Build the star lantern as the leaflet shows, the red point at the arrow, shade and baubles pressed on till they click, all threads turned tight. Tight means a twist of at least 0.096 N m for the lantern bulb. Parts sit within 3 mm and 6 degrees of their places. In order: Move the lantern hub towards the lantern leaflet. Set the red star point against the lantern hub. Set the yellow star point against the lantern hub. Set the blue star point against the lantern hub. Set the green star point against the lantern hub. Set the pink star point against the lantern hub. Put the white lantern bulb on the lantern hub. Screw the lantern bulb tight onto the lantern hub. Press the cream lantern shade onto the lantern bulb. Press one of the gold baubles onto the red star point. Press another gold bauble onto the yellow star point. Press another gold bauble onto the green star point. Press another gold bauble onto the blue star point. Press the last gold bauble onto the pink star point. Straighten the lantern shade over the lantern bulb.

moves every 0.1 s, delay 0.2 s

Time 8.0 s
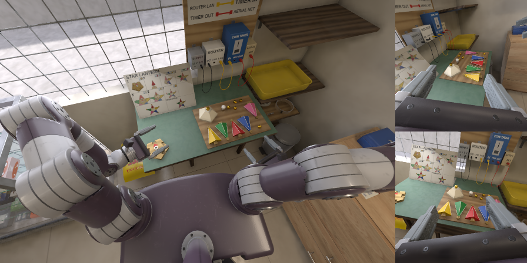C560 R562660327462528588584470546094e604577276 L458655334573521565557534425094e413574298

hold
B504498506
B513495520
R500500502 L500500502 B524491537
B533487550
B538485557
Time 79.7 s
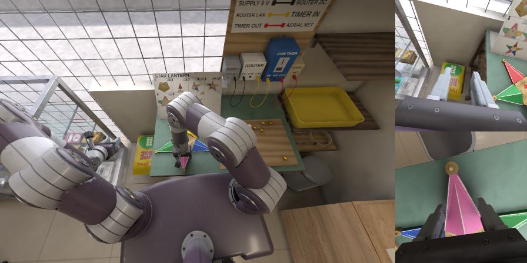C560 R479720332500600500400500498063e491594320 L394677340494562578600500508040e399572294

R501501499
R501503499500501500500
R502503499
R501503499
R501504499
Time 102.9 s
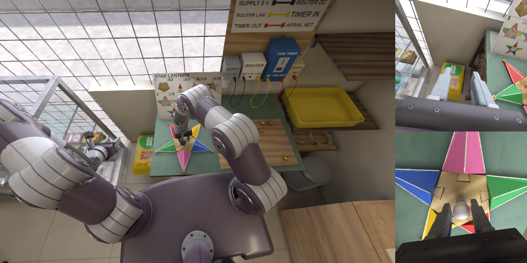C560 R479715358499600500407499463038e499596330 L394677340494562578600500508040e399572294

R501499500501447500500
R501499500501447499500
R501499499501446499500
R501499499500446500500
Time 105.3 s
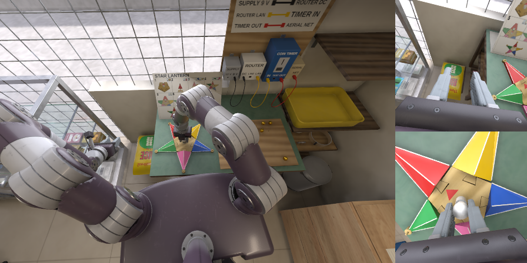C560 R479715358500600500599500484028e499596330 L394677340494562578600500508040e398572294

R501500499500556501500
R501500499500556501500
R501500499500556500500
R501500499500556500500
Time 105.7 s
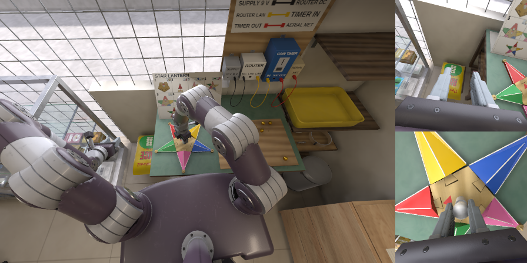C560 R479715358500600500553500415028e499596330 L394677340494562578600500508040e398572294

R501500499500557501500
R501500499500556501500
R501500499500556500500
R501501499499556500500
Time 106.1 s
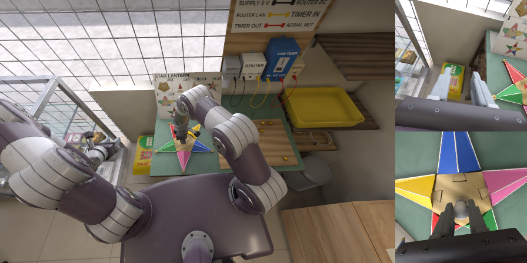C560 R479716358500600500469500405028e499596330 L394677340494562578600500508040e398572294

R501501499499556501500
R501501499500556500500
R501501499500556500500
R501501499500556501500
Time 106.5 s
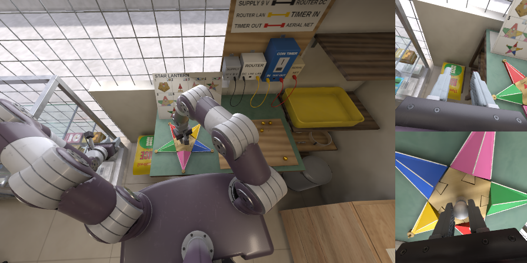C560 R479716358500600500407500462028e499596330 L394677340494562578600500508040e398572294

R501501499500556501500
R501501499500556501500
R501501499500548501500
R501501499500532501500
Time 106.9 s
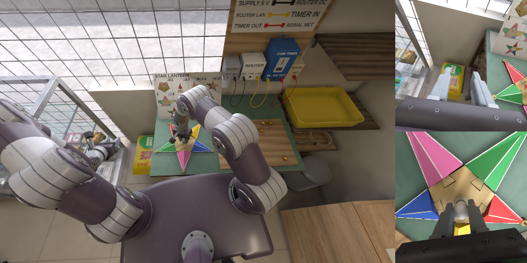C560 R479716358500600500411500546028e499596330 L394677340494562578600500508040e399572294

R501501499500521501500
R501501499500518501500
R501501499500518500500
R501501499500518500500
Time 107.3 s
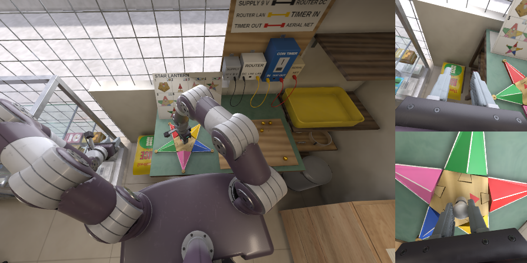C560 R479716358499600500443500582028e499596330 L394677340494562578600500508040e398572294

R501501499500517500500
R501501499500517500500
R501501499500518500500
R501501499500518500500
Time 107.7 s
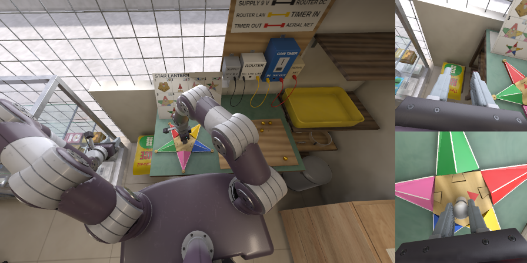C560 R479716358500600500468500595028e499597330 L394677340494562578600500508040e398572294

R501501499500515500500
R501501499500510500500
R501499499500495500500
hold
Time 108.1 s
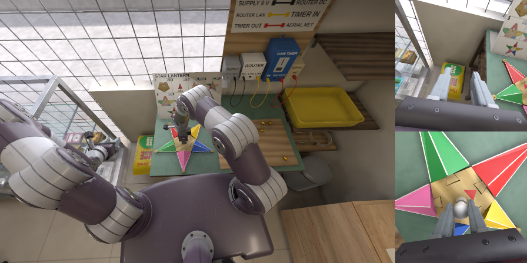C560 R479716358500600500491500600028e499597330 L394677340494562578600500508040e398572294

hold
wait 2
R501499500500501500500
R501499500500503500500
hold
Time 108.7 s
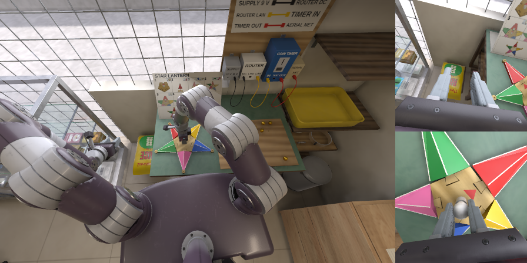C560 R479716358500600500485500599028e499596330 L394677340494562578600500508040e399572294

R501499499500501500500
R501501499
R501502499
R501502499500502500500
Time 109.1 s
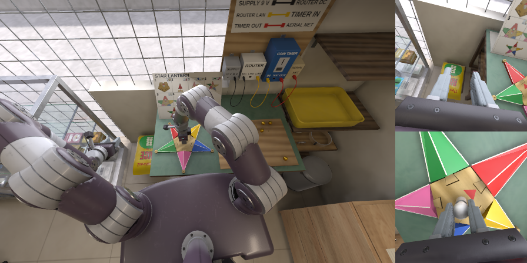C560 R479716358500600500488500599028e499596330 L394677340494562578600500508040e399572294

R501502499500503500500
hold
hold
R501499500500500500500
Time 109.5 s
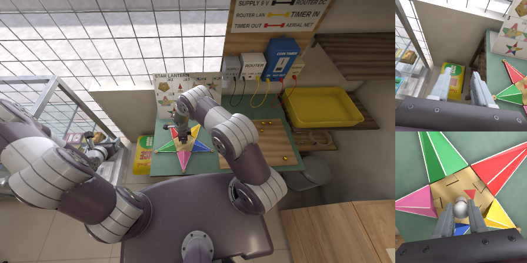C560 R479716358500600500490500600028e499597331 L394677340494562578600500508040e398572294

hold
hold
hold
R501499499500500500518
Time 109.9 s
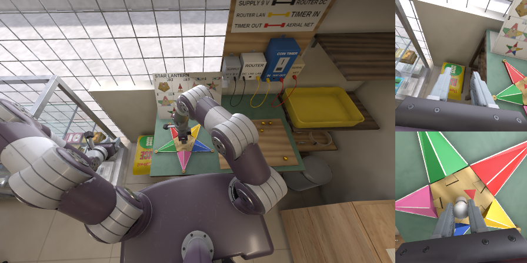C560 R479716358500600500490500600028e499597330 L394677340494562578600500508040e399572294

hold
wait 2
R501499499
R502492499500501501500
R503483499500502501500
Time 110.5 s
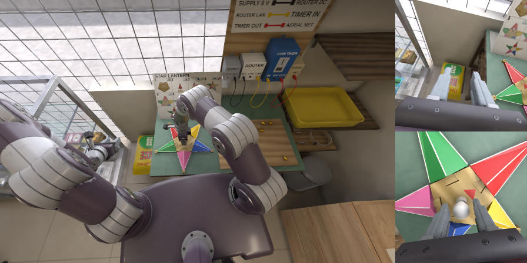C560 R479716358500600500490500600046e499597330 L394677340494562578600500508040e399572294

R511477501500505504500
R522476504500510508500
R535478509500517513500
R546482513501523518500
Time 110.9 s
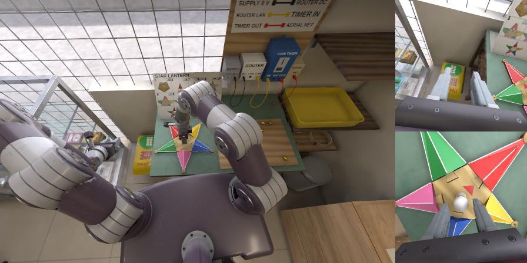C560 R481710358497600500495500600046e502590330 L394677340494562578600500508040e399572294

R552484515503525519500
R553485516506526519500
R552487516508526518500
R552489516509526517500
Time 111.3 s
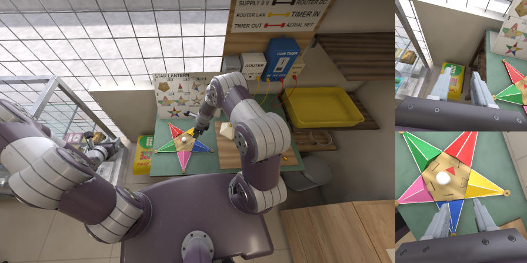C560 R499701364473596507527500596046e524583329 L394677340494562578600500508040e398572293

R551491516510525515500
R551492517511524514500e532511483
R551492517513524513500e529510491
R550494517514523511500e527510496
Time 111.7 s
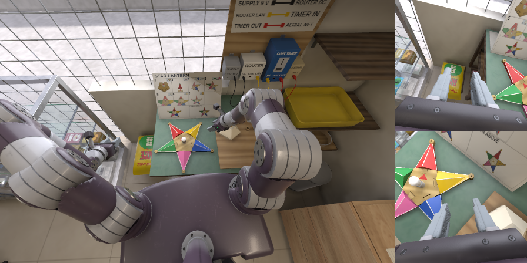C560 R522696372457584534562500578046e545587318 L394677340494562578600500508040e398572294

R543499514512520508500e522513501
R534505510510516506500e518515505
R520512506506510503500e513516508
R508517502502504501500e507517508
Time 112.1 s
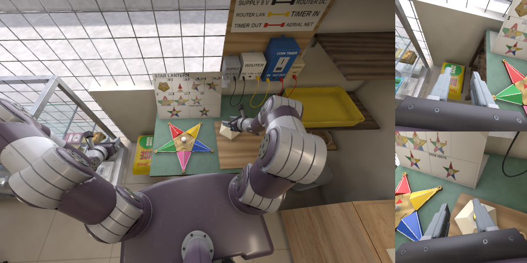C560 R544693380460567563585501553046e557591316 L394677340494562578600500508040e398572294

R501512499501501500500e502511506
R499504498e500505502
hold
R499500499
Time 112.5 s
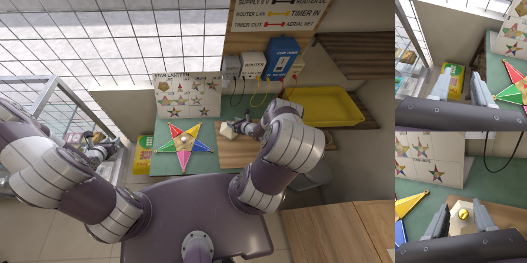C560 R549698382464561570589500545046e561597318 L394676340494562578600500508040e398571294

R499500499500500500494
R499506502
R498514504499499500500
R499515503499499500494
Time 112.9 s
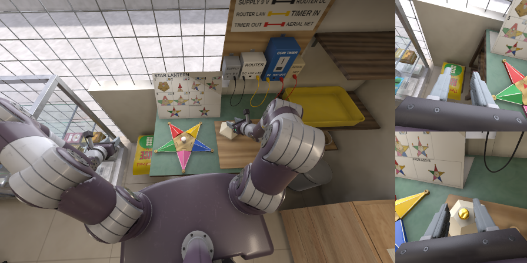C560 R549698382465561571589500545046e561597319 L394676340494562578600500508040e398571294

R500512500
R500507498
hold
hold
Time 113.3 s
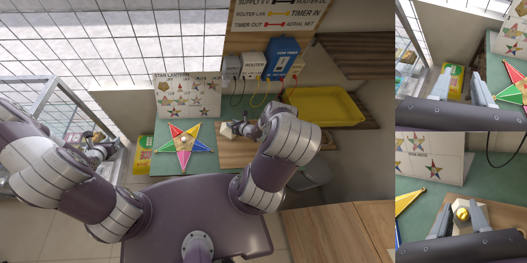C560 R549704383464562570589501546034e561603321 L394676340494562578600500508040e398571294

hold
R500500499500500500494
hold
R501499499500500500494
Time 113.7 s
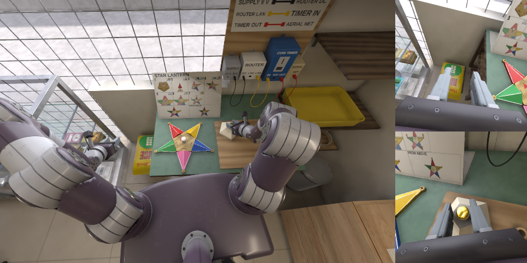C560 R549705383464562570589500545034e561603321 L394676340494562578600500508040e398571294

hold
R500499499501500500494
hold
R500499499500500500494
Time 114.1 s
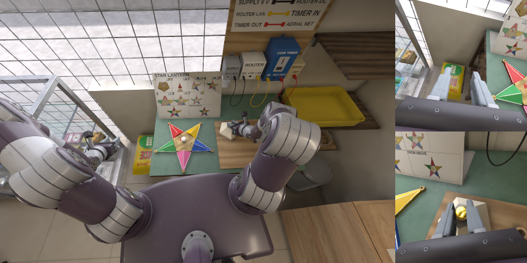C560 R549705383464562570589501545023e561603321 L394676340494562578600500508040e398571294

hold
hold
R500488499
R497478499500499500500
R484477498500496500500
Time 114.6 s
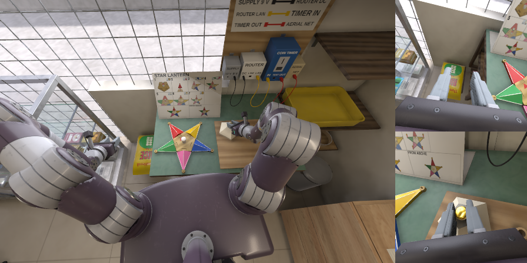C560 R549705383464562570589500546022e561603321 L394676340494562578600500508040e398571294

R470479497500493501500
R454481494500490501500
R443484492500487500500
R438487490501486500500e472488504
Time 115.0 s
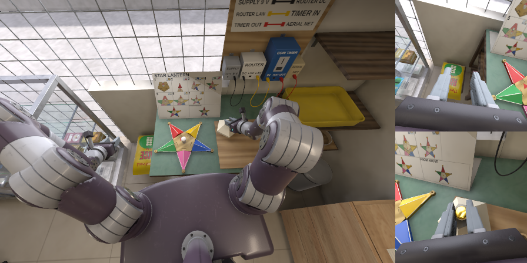C560 R542696382461562568587500550022e557595319 L394676340494562578600500508040e398571294

R437488487501485501500
R438490483500485501500
R439492479500485501500
R443493476500486501500
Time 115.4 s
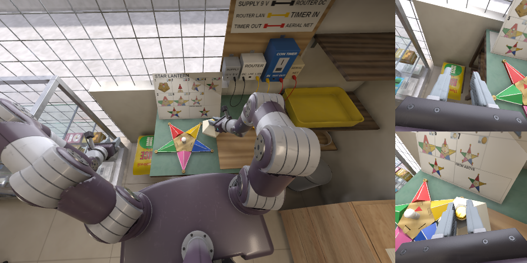C560 R516691378448562559575499566022e544590320 L394677340494562578600500508040e398573294

R449495475500487501500
R462497479500489501500
R474499484500492501500
R479502486500494501500
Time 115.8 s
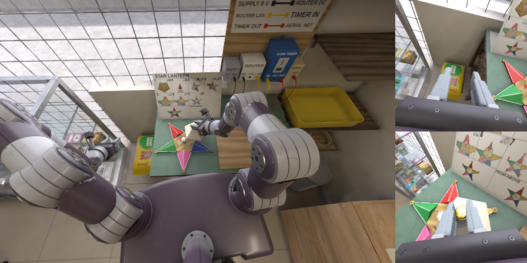C560 R490689369438562547560500580022e532588317 L394677340494562578600500508040e398573294

R480505487500495501500
R484512489500495500500
R488518491500496500500
R494518495
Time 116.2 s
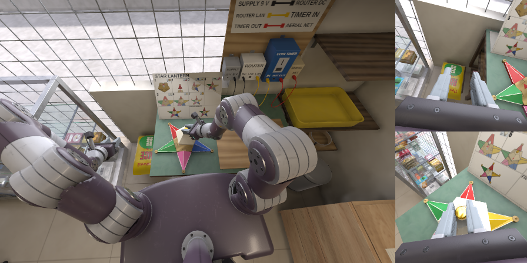C560 R479690362433562541552500585022e527589316 L394677340494562578600500508040e398573294

R498516497
R501509498
hold
hold
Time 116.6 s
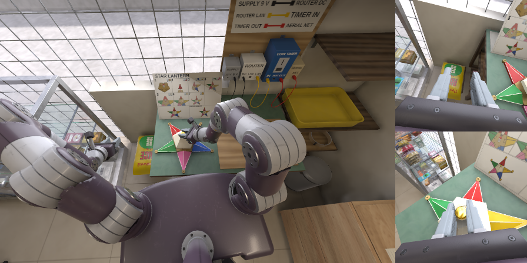C560 R476698360431562538549500587022e524596318 L394677340494562578600500508040e398573294

hold
R501500499
R501502499
R501503499
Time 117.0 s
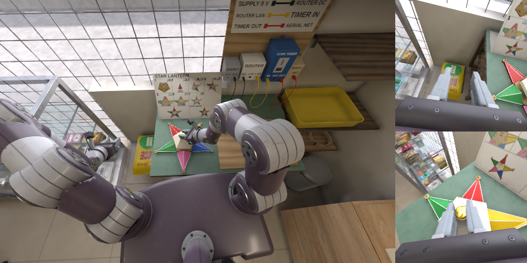C560 R476699360431562539549500587022e524597318 L394677340494562578600500508040e398573294

R501503499
R501503499
R501504499
R501504499
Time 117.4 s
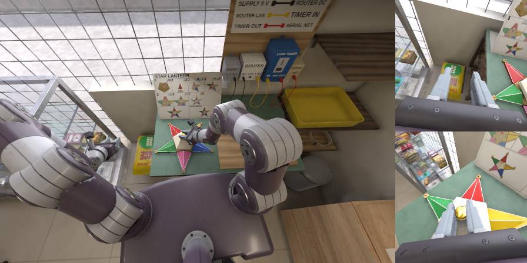C560 R476701360431562538549500587022e524598318 L394677340494562578600500508040e398573294

R501504500
R501504499
R501504499
R501504500
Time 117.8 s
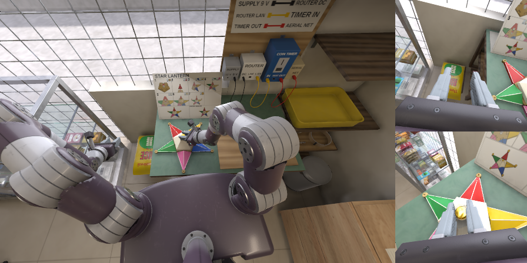C560 R476703360431562538549500587022e523600319 L394677340494562578600500508040e398573294

R501504500
R501504499
R502504499
R501505499
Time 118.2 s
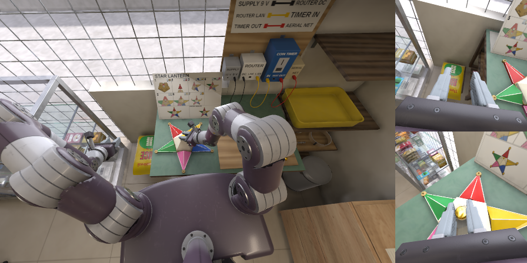C560 R476705360431561538549500587022e523602319 L394677340494562578600500508040e398573294

R501506498
R502507498
R502509498
R501510498
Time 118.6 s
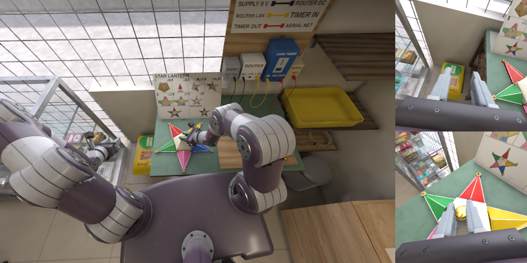C560 R476705360431561539549500587022e523603320 L394677341494562578600500508040e398573295

R501499500499500499500
hold
hold
hold
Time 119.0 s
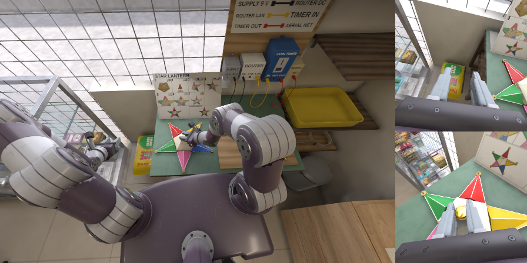C560 R476705360431561539549500587022e523603320 L394677340494562578600500508040e398573295

hold
hold
hold
R501499498
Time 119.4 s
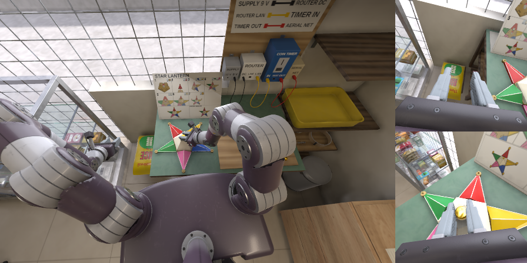C560 R476705360431561539549500587022e523602319 L394677340494562578600500508040e398572294

R500499497
hold
R501499499500499500515
hold
hold
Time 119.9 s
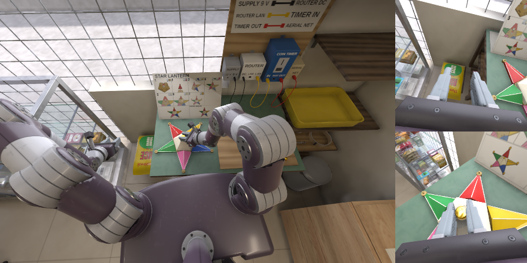C560 R476705359431561539549500587022e523602319 L394677340494562578600500508040e398573294

R501500499
R501498499
R501490499
R503481500500501500503
R511480504500503500500
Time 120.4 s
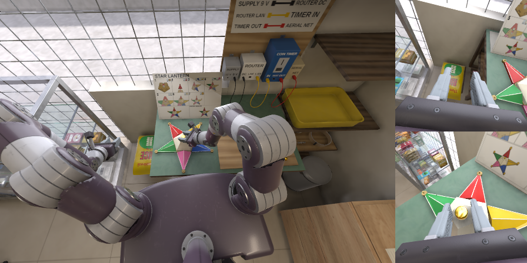C560 R476705359431561538548500588037e523602319 L394677340494562578600500508040e398573294

R521483510500506500500
R535492518500509500500
R547500523500512500500
R554502525500515500500
